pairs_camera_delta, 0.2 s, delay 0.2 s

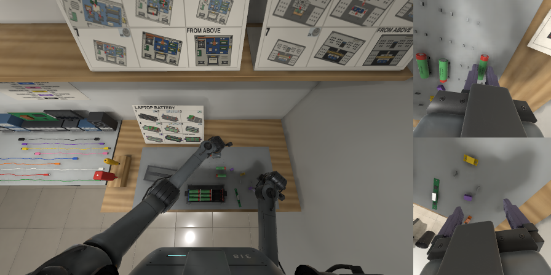R 314 272 817, 0 36 93, 70 -66 26, 94. L 55 111 929, 0 37 93, -10 -93 37, 22. Base. Head 0 69. Camera 948, 0 -36 -93

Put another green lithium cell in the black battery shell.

R: position x=+0 y=+0 z=+0 | L: position x=+0 y=+5 z=+13 rotation rx=+0.1 ry=+0.2 rz=+0.4 grip=+8 | base forward=+0 left=+0 turn_left=+0.0 | head pan=-0.1 tilt=+0.0
